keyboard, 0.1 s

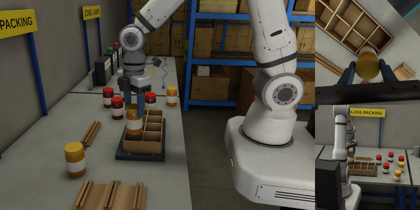R -67 318 675, 0 100 0, 68 0 -73, 53. Base. Camera 479, 1 41 91, 100 -2 0

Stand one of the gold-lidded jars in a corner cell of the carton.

> f5 x11
